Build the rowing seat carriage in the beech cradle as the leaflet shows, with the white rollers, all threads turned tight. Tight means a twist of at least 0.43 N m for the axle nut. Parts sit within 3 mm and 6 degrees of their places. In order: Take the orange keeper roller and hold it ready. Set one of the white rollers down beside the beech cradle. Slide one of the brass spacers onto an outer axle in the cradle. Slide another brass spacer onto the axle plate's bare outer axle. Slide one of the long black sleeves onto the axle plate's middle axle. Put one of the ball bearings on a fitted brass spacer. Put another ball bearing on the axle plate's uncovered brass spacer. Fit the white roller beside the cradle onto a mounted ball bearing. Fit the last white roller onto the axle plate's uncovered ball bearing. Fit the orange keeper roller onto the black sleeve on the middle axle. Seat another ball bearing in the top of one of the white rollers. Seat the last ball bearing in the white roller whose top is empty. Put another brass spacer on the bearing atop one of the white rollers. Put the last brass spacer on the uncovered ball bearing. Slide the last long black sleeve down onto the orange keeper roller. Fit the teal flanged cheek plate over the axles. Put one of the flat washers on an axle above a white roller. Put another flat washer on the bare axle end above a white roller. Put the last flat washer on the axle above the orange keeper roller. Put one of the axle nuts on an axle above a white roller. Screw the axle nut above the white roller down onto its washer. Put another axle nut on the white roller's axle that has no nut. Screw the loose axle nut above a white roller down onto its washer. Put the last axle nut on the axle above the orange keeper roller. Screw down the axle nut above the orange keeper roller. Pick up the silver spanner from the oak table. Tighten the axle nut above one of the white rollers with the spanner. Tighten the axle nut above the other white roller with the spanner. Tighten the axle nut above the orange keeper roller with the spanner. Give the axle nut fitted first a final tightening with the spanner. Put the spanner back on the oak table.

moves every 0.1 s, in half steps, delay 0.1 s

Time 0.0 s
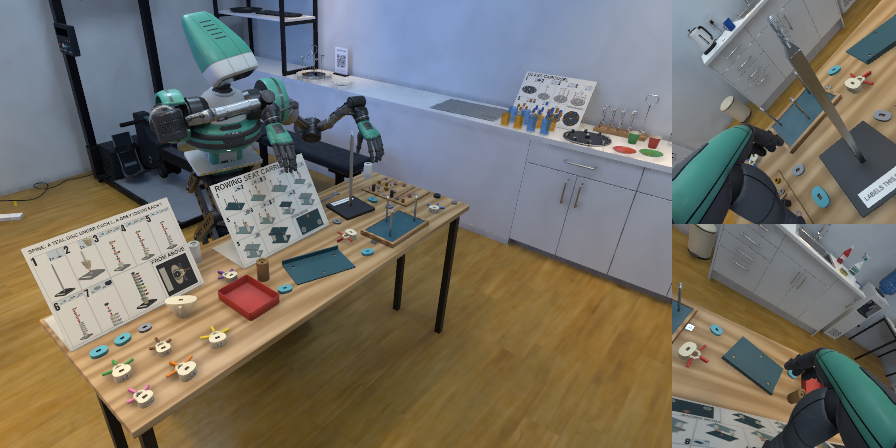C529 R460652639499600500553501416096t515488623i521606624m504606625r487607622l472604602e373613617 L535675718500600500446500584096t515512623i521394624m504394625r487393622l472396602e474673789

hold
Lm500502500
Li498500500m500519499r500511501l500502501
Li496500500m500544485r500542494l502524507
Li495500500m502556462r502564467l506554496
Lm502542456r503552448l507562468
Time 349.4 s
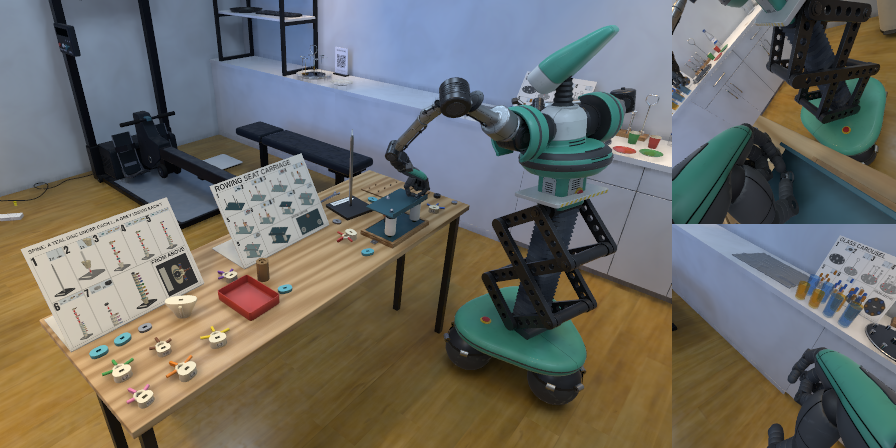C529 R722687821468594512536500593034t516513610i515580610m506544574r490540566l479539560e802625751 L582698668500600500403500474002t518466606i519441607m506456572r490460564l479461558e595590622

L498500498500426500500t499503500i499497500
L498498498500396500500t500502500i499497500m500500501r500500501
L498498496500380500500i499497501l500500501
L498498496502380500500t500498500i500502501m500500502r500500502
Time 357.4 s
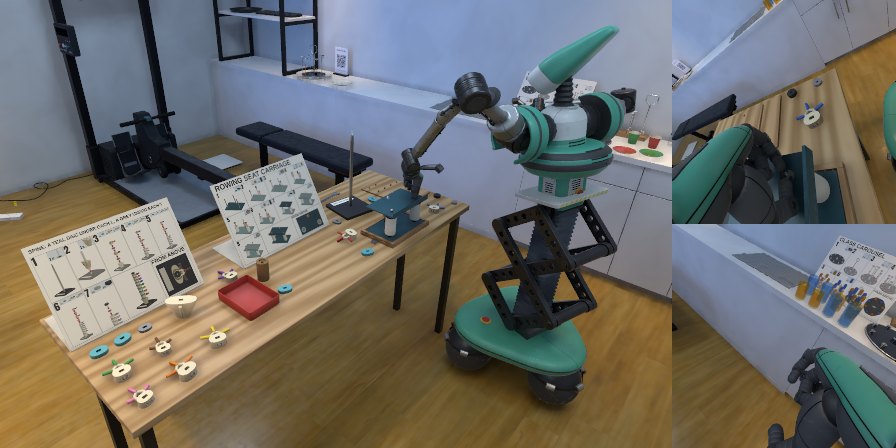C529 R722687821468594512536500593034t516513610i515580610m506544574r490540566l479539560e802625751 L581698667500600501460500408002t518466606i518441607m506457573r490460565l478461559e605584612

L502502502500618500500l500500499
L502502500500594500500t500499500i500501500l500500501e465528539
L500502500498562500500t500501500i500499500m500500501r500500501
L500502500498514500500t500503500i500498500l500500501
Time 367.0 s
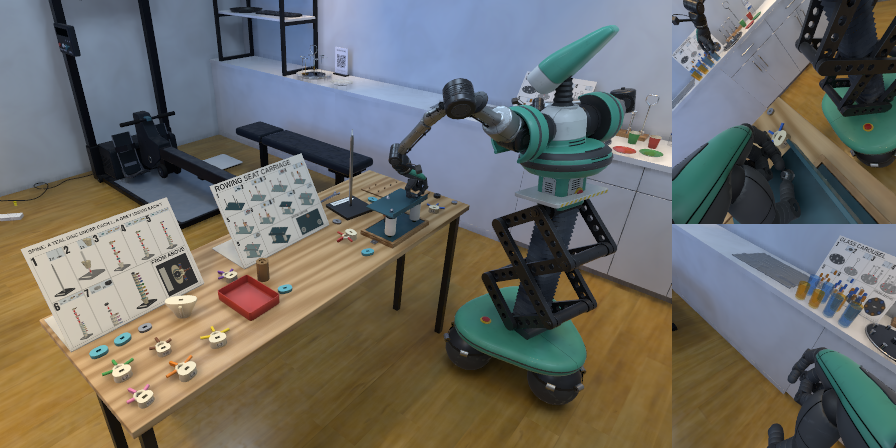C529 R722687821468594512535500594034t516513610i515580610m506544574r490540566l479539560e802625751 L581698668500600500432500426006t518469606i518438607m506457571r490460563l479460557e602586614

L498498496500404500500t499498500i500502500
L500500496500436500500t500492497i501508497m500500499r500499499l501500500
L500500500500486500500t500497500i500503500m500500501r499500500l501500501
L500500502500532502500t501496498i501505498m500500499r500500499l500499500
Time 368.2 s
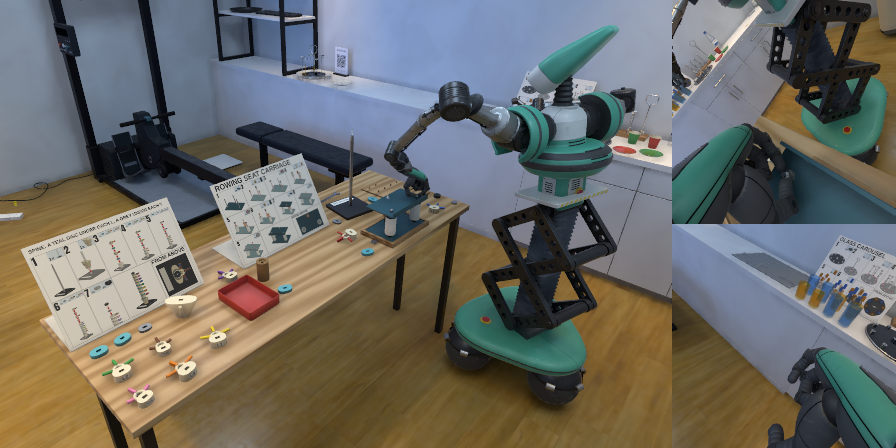C529 R722688821468594512536500593034t516513610i515580610m506544574r490540566l479539560e802625751 L582698668500600500403500474002t518466605i518440607m506457571r490460564l479461557e595593620

L498500498500426500500t500504501i500498500
L498500498500394500500t500502500i500498500
L498498498500380500500i500498501m500500501r500500501l500500501
L498498496500382500500t499497500i499501501m500500503r500500502l500500502
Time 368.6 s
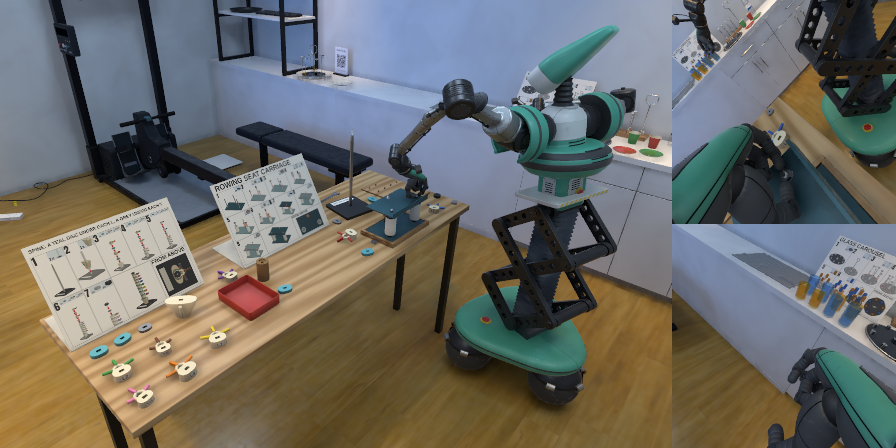C529 R722687821468594512535500594034t516513610i515580610m506544574r490540566l479539560e802625751 L581698668500600500432500426007t518469606i519438607m506457572r490460564l478461558e602587614

L500498496500404500500t499496500i500503501
L500500496500436502500t499496501i500504501
L500500498500486502500t500499499i500502499
L500500502500532500500t501498498i501502498m500500498r500500499l501500499
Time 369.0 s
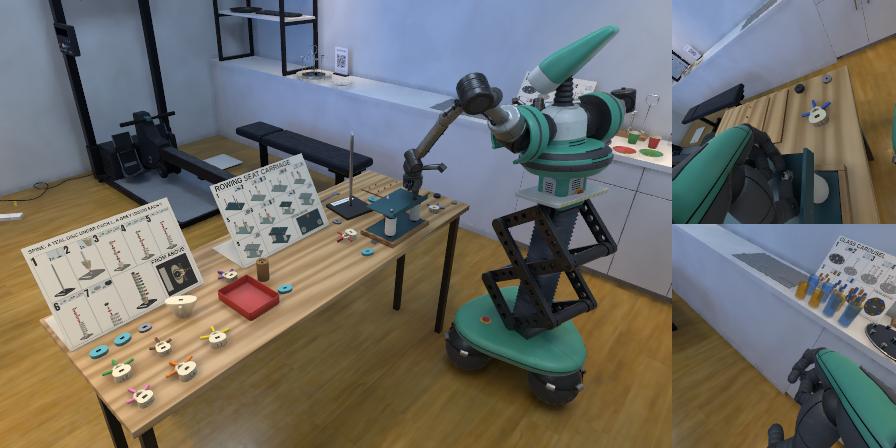C529 R722687821468594512535500593034t516513610i515580610m506544574r490540566l479539560e802625751 L581698667500600500484500401002t517466606i518440608m507457574r490460566l478461560e608583609

L500500504500576500500t501497498i501503498r500500498l501500498
L500500504500606500500m500500497
L502500502500620500500r500500498l500500498
L504500502500618500500
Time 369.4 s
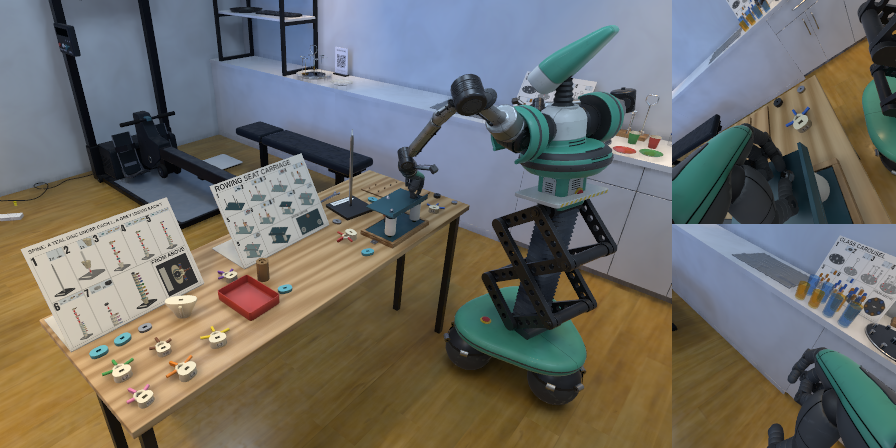C529 R722687821468594512536500593034t516513610i515580610m506544574r490540566l479539560e802625751 L581698668499600500433500426001t518465605i519441607m507457572r490460564l479461558e600588615

L502502500500592498500t500499500i500501500m500500501r500500501l500500501
L502502500500560498500t500500499i500499500r500500501
Lt500501500
L500500500500504500500t500503500i500498500
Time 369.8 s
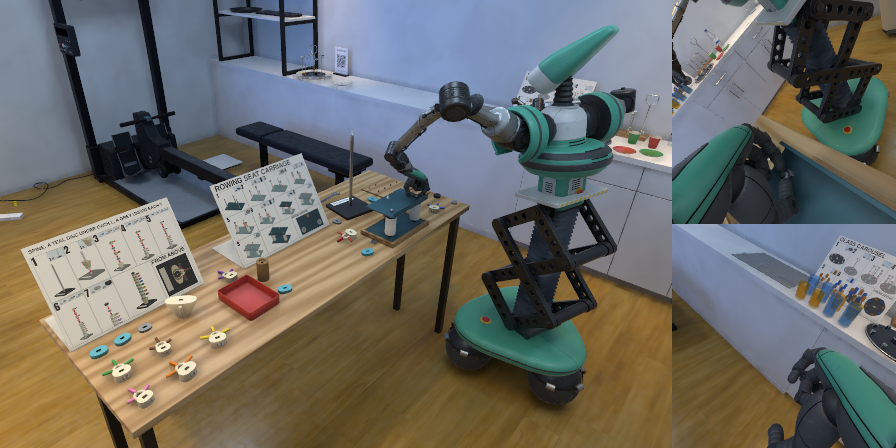C529 R722687821468594512536500593034t516513610i515580610m506544574r490540566l479539560e802625751 L582698668500600500404500474002t518466605i519440607m507457572r490460564l479461558e595593620

L500500500t500504502i500497500
Lt500504501i500495500
Lt499503500i499496500m500500501r500500501
Lt499503499
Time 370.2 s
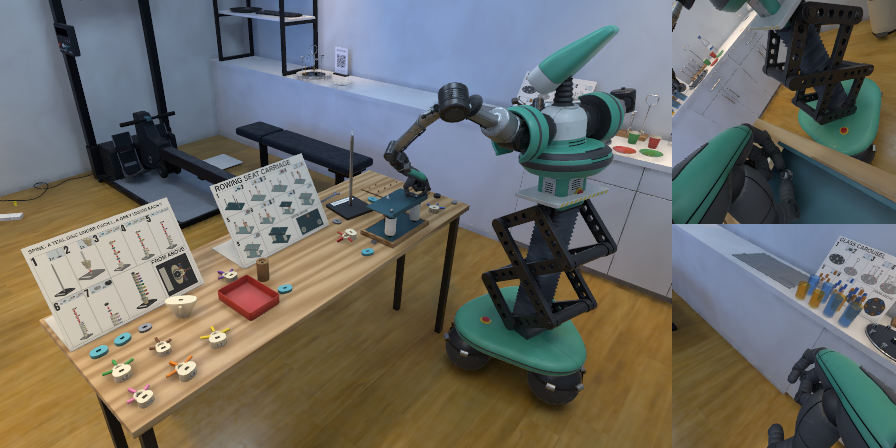C529 R722687821468594512535500593034t516513610i515580610m506544574r490540566l479539560e802625751 L582698668500600500404500473008t518470606i519436607m507457572r490460564l479461558e595593619

Lt499502500i499498500m500500501r500500501l500500501
Lm500500501
L500498500r500500501
L500488500
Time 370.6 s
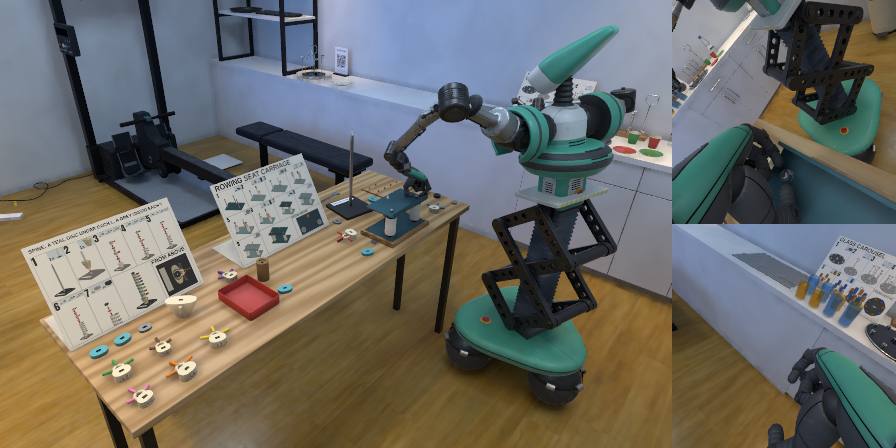C529 R722687821468594512536500593034t516513610i515580610m506544574r490540566l479539560e802625751 L582698668500600500404500473012t517472606i518433607m507457574r490460565l479461559e595593619

L500478500
L500470500
L500464500
L500450500
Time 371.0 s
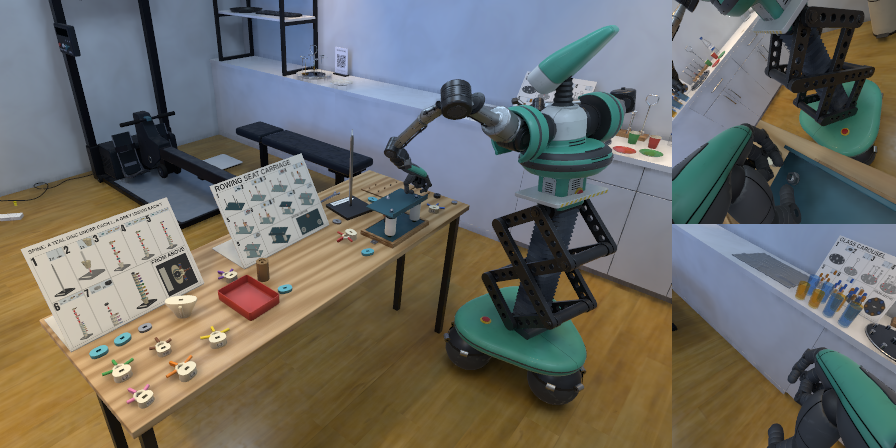C529 R722687821468594512536500593034t516513610i515580610m506544574r490540566l479539560e802625751 L582693668500600501404500473012t517472606i518433607m507457574r490460566l479461559e597589619

L500440500
L500442500
L500454498
L500474500
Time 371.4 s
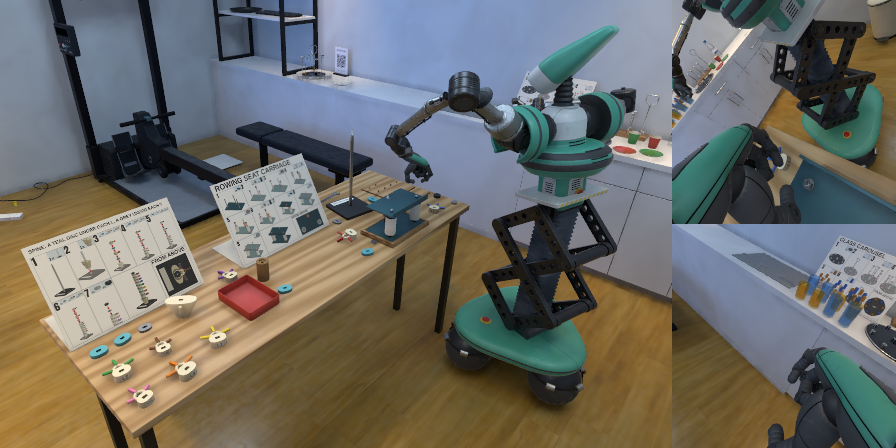C529 R722687821468594512536500593034t516513610i515580610m506544574r490540566l479539560e802625751 L582683668500600501404500473012t517472606i518433607m507457574r490460566l479461559e601584618

L500490500
hold
hold
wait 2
L500502504502500500500e500496506
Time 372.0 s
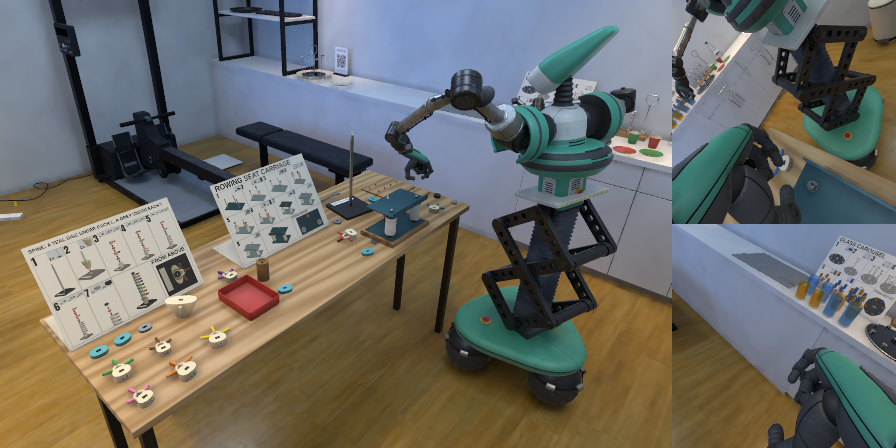C529 R722687821468594512535500593034t516513610i515580610m506544574r490540566l479539560e802625751 L582680668500600500404500473012t517472606i518433607m507457574r490460566l479461559e603583618

L501506518508498502500e498502504
L501510540516496501500e492510498
L500514562526492503500e486522493
L497516582534488505500e482530491
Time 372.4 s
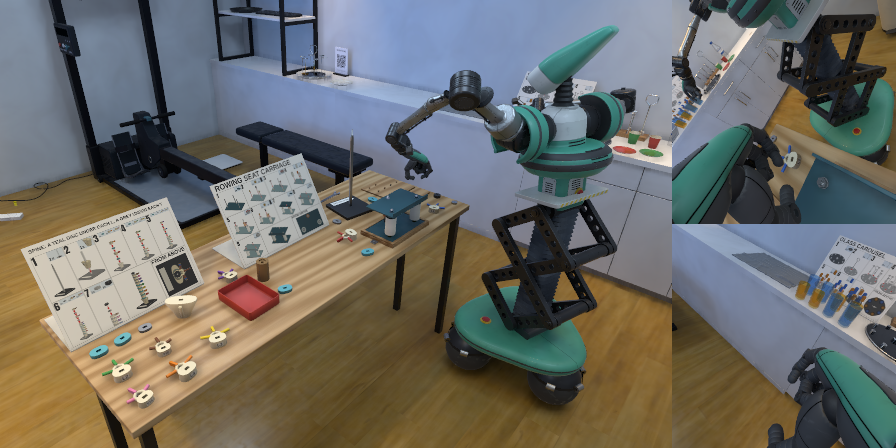C529 R722687821468594512536500593034t516513610i515580610m506544574r490540566l479539560e802624751 L582682676499599511405502470012t517472606i518433607m507457574r490460566l479461559e601585618

L498516598542484504500e480538489
L494510614548478504500e476546489
L487504627552472506500e474554487
L479496631552464506500e473562485
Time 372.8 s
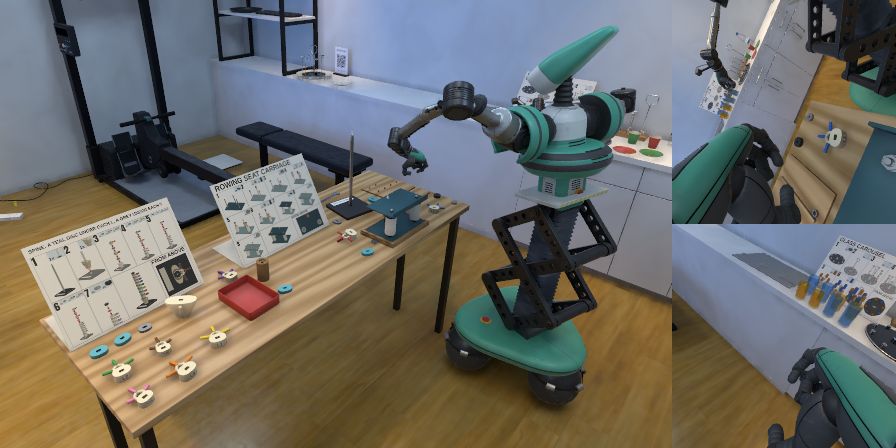C529 R722687821468594512536500593034t516513610i515580610m506544574r490540566l479539560e802625751 L580684700492591540410510458012t517472606i518433607m507457574r490460566l479461559e596594616

L471488629552458506500e473570485
L462484621548450504500e475578485
L452484608542444502500e478586487
L447490588532438497500e482592489
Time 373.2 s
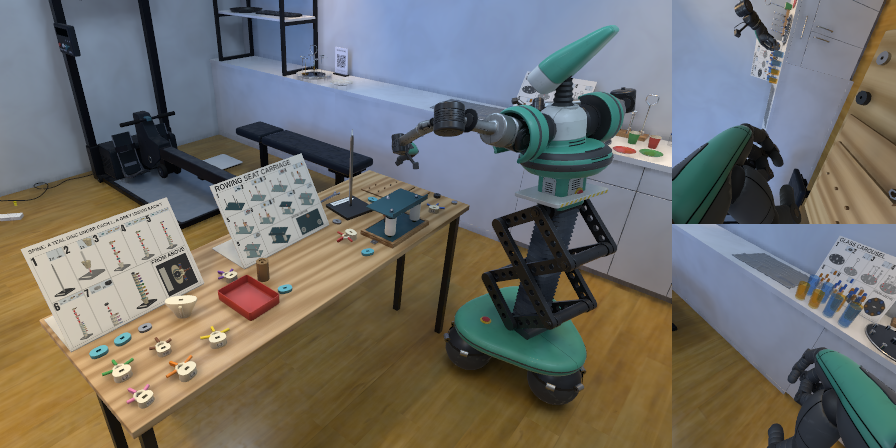C529 R722687821468594512536500593034t516513610i515580610m506544574r490540566l479539560e802625751 L572681725472574561427525436012t517472606i518433607m507457574r490460566l479461559e591609614

L444498568522436493500e486596493
L448512548511436486500e492598494
L459530529499438480500e496604500
L473544515489444474500e502606502
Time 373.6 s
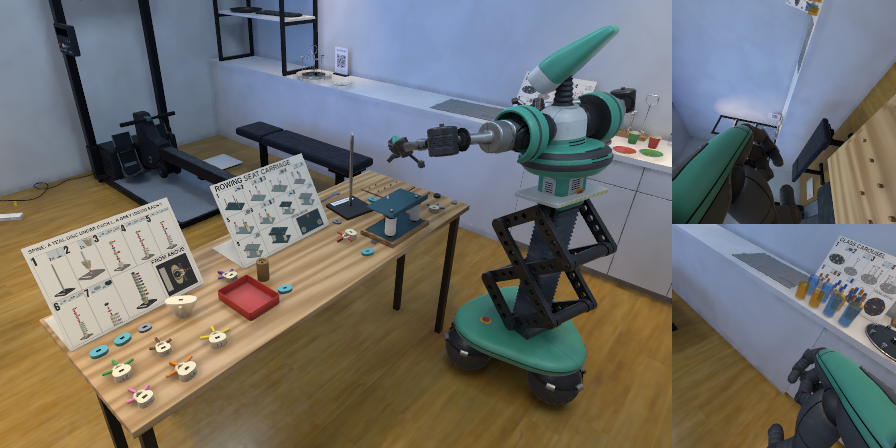C529 R722688821468594512536500593034t516513610i515580610m506544574r490540566l479539560e802625751 L561683735453573550464537414012t517472606i518433607m507457574r490460566l479461559e589627613

L488548502481454471500e506600508
L496542490475464471500e510588510
L509532486469478473500e510574514
L525524481467490473500e513568518
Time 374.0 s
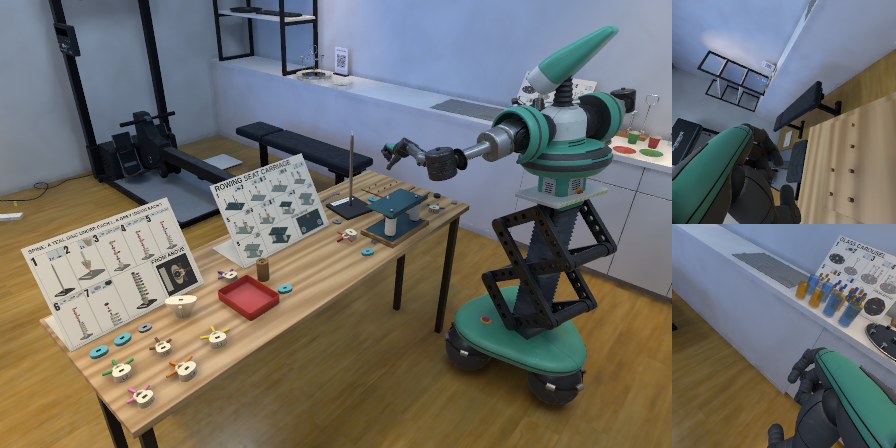C529 R722687821468594512536500593034t516513610i515580610m506544574r490540566l479539560e802625751 L560693733460588525494525403012t517472606i518433607m507457574r490460566l479461559e590645615

L541522481469502471500e515564517
L553514480473510469500e515556519
L559508482477516469500e513548520
L561502482481522471500e513542520
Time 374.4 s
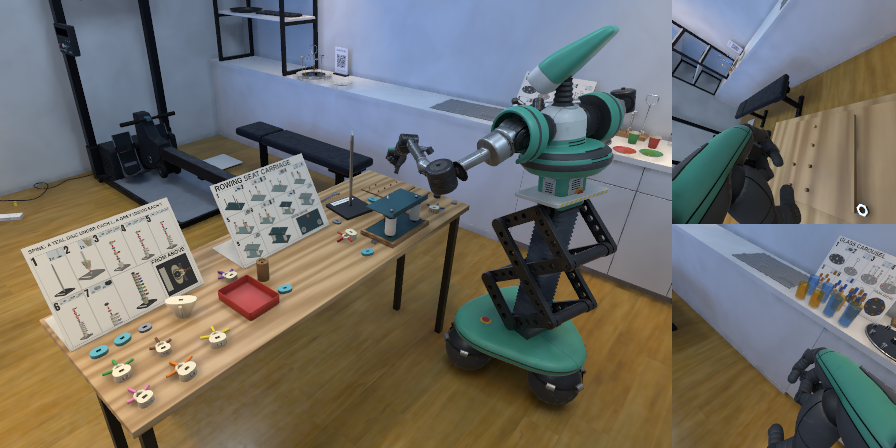C529 R722687821468594512535500593034t516513610i515580610m506544574r490540566l479539560e802625751 L569696729477597509494508401012t517472606i518433607m507457574r490460566l479461559e592654618

L557496484485524475500e513536520
L550492486489522478500e511530518
L540492487491520482500e509524516
L530494489494516486500e504518512
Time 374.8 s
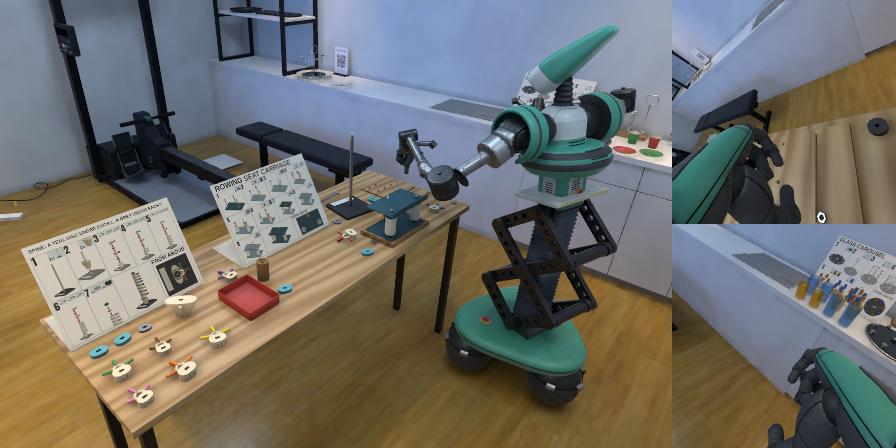C529 R722688821468594512535500593034t516513610i515580610m506544574r490540566l479539560e802625751 L581696725496600501477501403012t517472606i518433607m507457574r490460566l479461559e596663622

L518494493496510492500e502508508
L508498498498504496500
hold
hold
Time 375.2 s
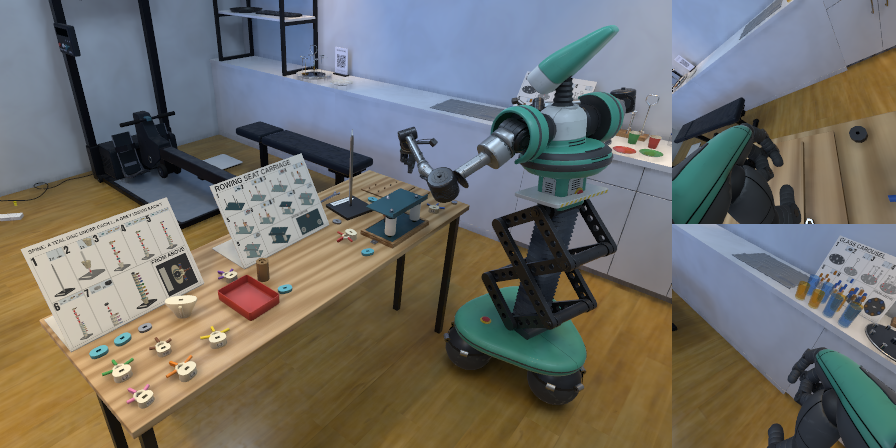C529 R722687821468594512536500593034t516513610i515580610m506544574r490540566l479539560e802625751 L584695724500600500473500404012t517472606i518433607m507457574r490460566l479461559e596664623

hold
L490518494500512500500
L478540487502526500500t501497499i500503499m500500499r500500499
L465564479502540500500t501499500i500501500m500499500r499500500
L457578476500548500500t500496499i500503499r500500499
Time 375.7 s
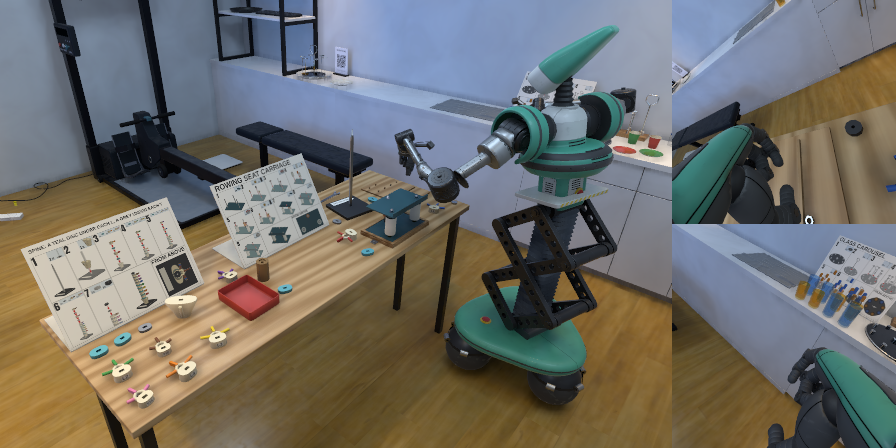C529 R722687821468594512535500593034t516513610i515580610m506544574r490540566l479539560e802625751 L581700722500600500462500408010t517471606i518434607m507457573r490460566l479461559e596666624

L455584474500552500500t500500501i500500501m500500501r500500501
L459582475500550500500t500498500i500502500m499500500r500500499
L471568483500536500500t500502501i500499501r500500501
L486552491500520500500
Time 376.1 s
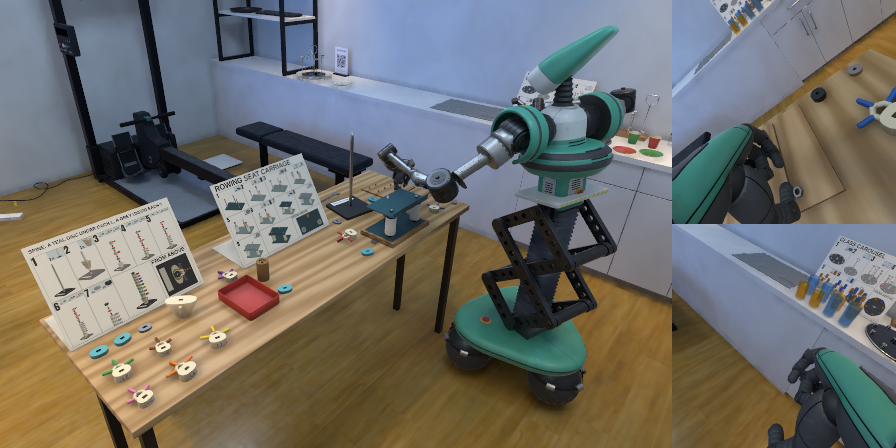C529 R722687821468594512535500593034t516513610i515580610m506544574r490540566l479539560e802625751 L573715718500600500435500424009t517470606i518435607m506456574r490460566l479461559e596668630

L496528496m500500501
L498510498
hold
hold
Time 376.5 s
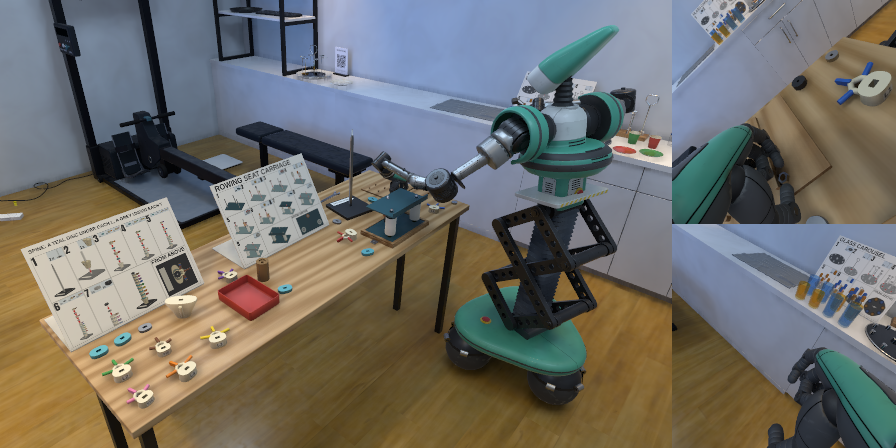C529 R722687821468594512536500593034t516513610i515580610m506544574r490540566l479539560e802625751 L571723717501600500429501430011t517471607i518434608m506456575r490460566l479461559e597670634

hold
L500502506500500502500
L500508512
L501510518
L499510516
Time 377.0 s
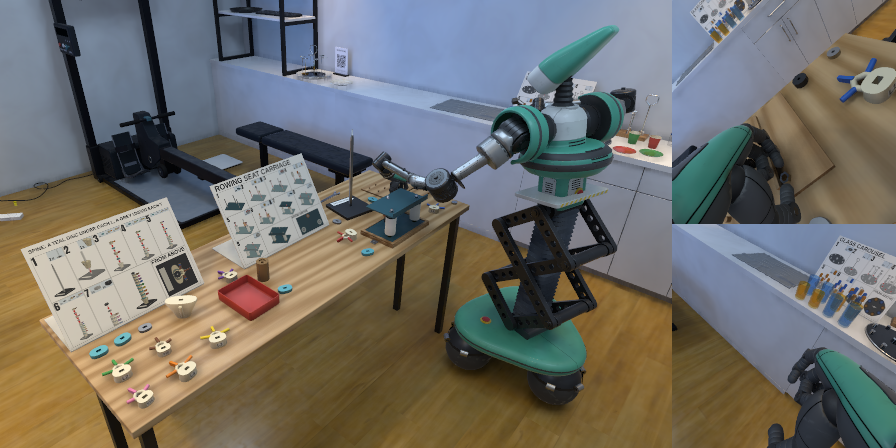C529 R722687821468594512536500593034t516513610i515580610m506544574r490540566l479539560e802625751 L571724719500600500429500430011t517471607i518434608m506456575r490460566l479461559e597671636

L498512510
L500516504
L502512500500502500500
L500506498
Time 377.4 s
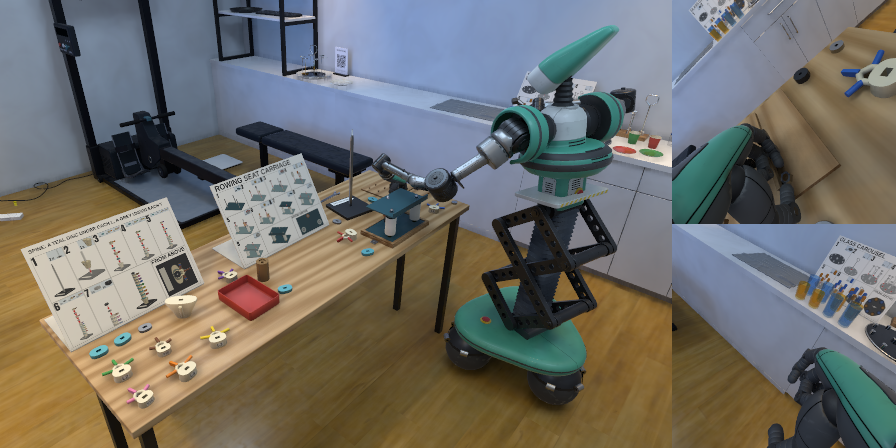C529 R722687821468594512535500593034t516513610i515580610m506544574r490540566l479539560e802625751 L571727720500600500428500430011t517471607i518434608m506456575r490460566l479461559e598672638

hold
Lt500497500i500503500
L500500500t500495500i500505500
hold
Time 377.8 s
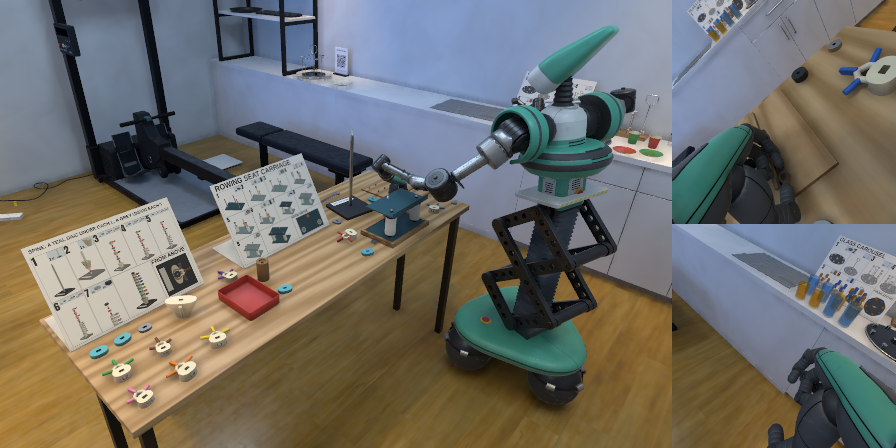C529 R722687821468594512535500593034t516513610i515580610m506544574r490540566l479539560e802625751 L571727720500600500428500431007t517469607i518437608m506456575r490460566l479461559e598672638

Li500505500
Li501505500
Lt500499500i501505500
Lt500501500i500501500
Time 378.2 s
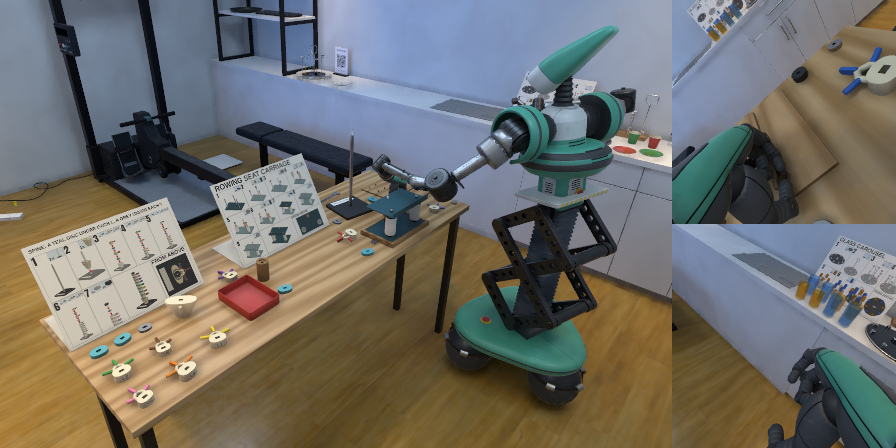C529 R722687821468594512536500593034t516513610i515580610m506544574r490540566l479539560e802625751 L571727720500600500428500431003t517467607i519441608m506457575r490460566l479461559e598672638

L500500500t500499498i500502498m500500498r500500498l500500499
L500502500m500500497r500500497l501500497
Lt501497498i501504498m500500497
Lm500500497r500500497
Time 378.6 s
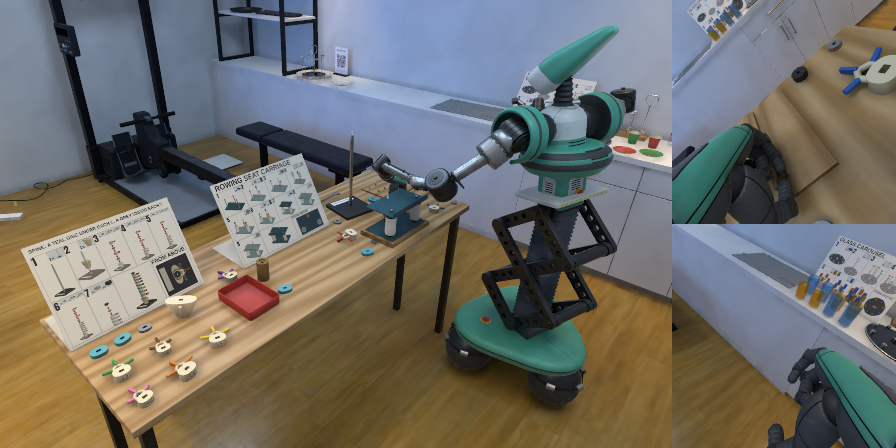C529 R722687821468594512535500593034t516513610i515580610m506544574r490540566l479539560e802625751 L571727720500600500428500430002t517466606i518442607m506456572r490460564l479461557e598672638

Lm500500497r500500497l500500498
Li500503499m500500497l500500498
L500502498m500500497r500499498l500499498
hold
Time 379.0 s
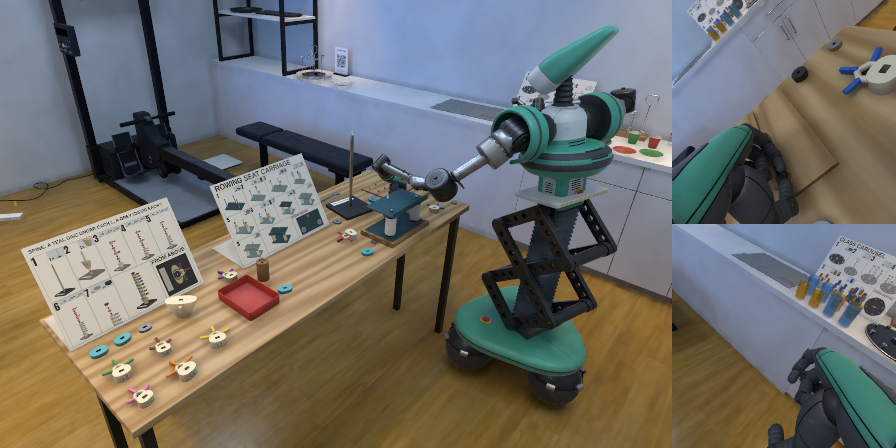C529 R722687821468594512536500593034t516513610i515580610m506544574r490540566l479539560e802625751 L571727720500600500428500430002t518466606i519442608m506456569r490460561l479461555e598672638

L500502500
Lm500500499r499499498l500499499
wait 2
L500490500
L500478498500498500500
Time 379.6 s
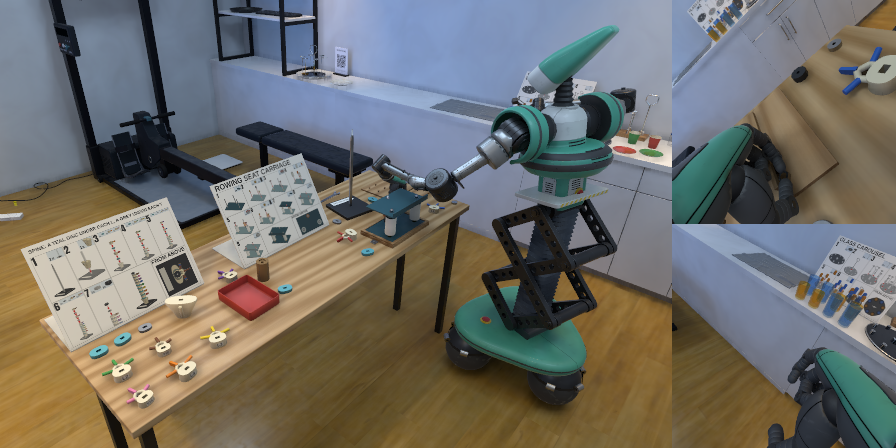C529 R722687821468594512535500593034t516513610i515580610m506544574r490540566l479539560e802625751 L571727720500600500428500431002t518466606i518442608m506456567r490459559l478459553e598672638

L496460496500494500500
L492448490500488500500
L479436477500470500500
L467430461500450500500
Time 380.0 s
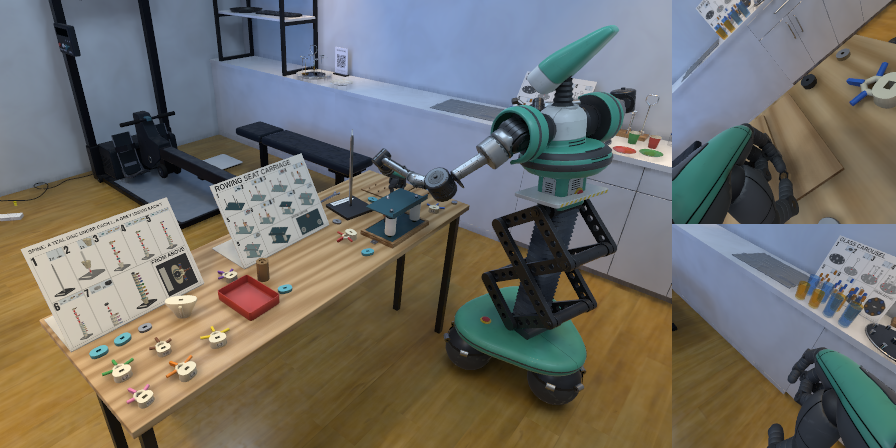C529 R722687821468594512535500593034t516513610i515580610m506544574r490540566l479539560e802625751 L569719719500600500433500426002t518466606i518442608m506456567r490459559l478459553e597670635

L458424445500436500500
L458422435500428500500
L459422425500428500500e523464403
L465426419500428500500e539490417
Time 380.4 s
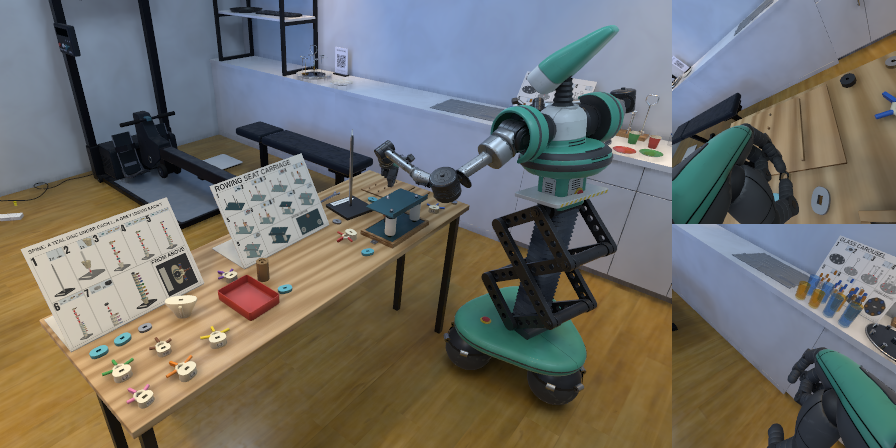C529 R722687821468594512535500594034t516513610i515580610m506544574r490540566l479539560e802625751 L561703707499600500473500404002t518466606i518442608m506456567r490459559l478459553e596662617

L469430405498428500500e555516428
L470436395498426498500
L472450389498424498500
L476470389498424498500
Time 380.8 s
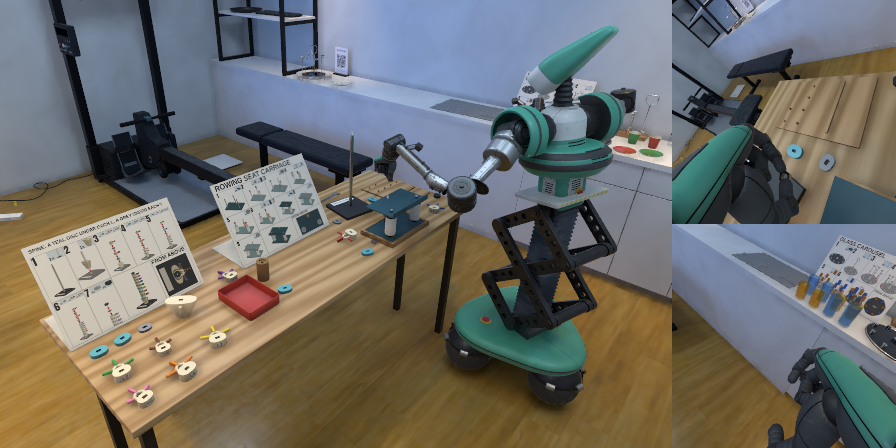C529 R722687821468594512535500593034t516513610i515580610m506544574r490540566l479539560e802625751 L554688685499600501531501405002t518466606i518442608m506456567r490459559l478459553e610665599

L482498393498426500500
L486522400498430500500t499498500i501504498
L493536420496442498500
L498538442498458498500
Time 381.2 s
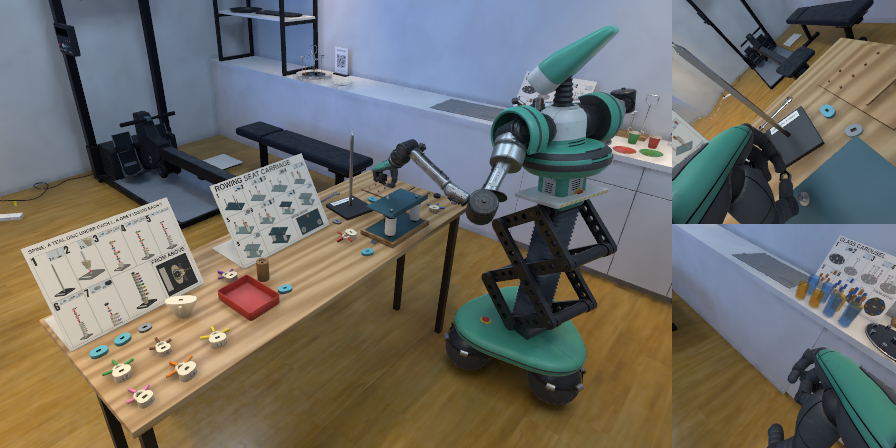C529 R722687821468594512535500593034t516513610i515580610m506544574r490540566l479539560e802625751 L551690665499600501571501430002t518467607i519443608m506456567r490459559l478459553e625672593

L501526468498476498500
L501514486
L500504498498498500500
hold
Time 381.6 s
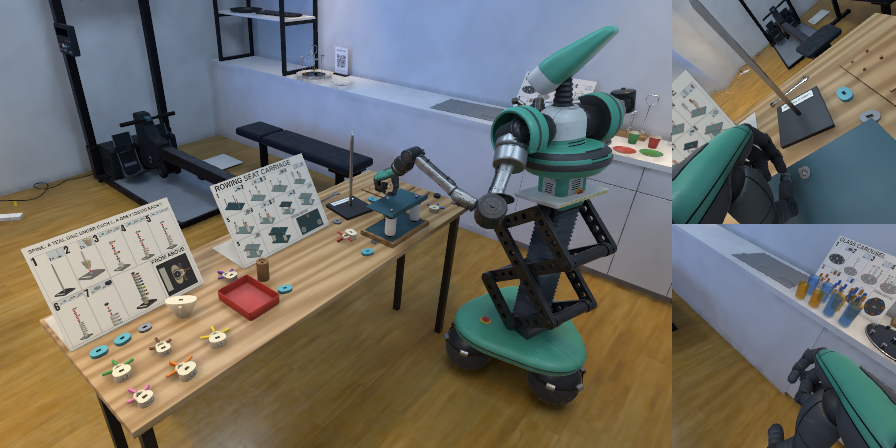C529 R722687821468594512536500593034t516513610i515580610m506544574r490540566l479539560e802625751 L551693661500600500579500438002t517467607i519443607m506456567r490459559l478459553e629673593

hold
L499500484
L499500468
L499500462
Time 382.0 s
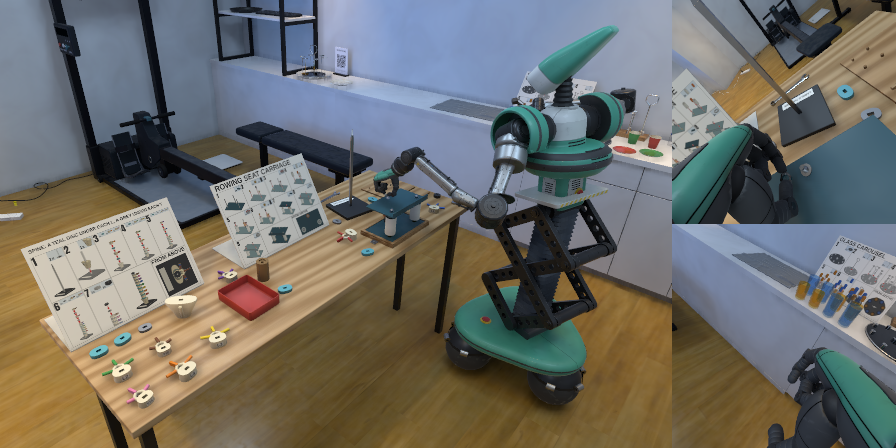C529 R722687821468594512535500593034t516513610i515580610m506544574r490540566l479539560e802625751 L551693658500600500578500438002t517467607i519443607m506456567r490459559l478459553e631673592

L497498466500500498500
L497500478
hold
hold
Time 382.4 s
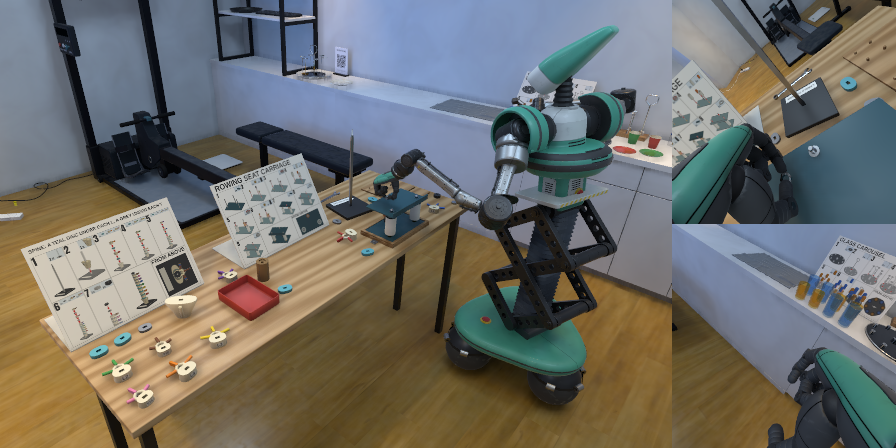C529 R722687821468594512535500593034t516513610i515580610m506544574r490540566l479539560e802625751 L551693653500600500578500438002t517467607i519443607m506456567r490459559l478459553e633673591

hold
L502504500
L500510500t501497498i500502499
L500514502
L500516502
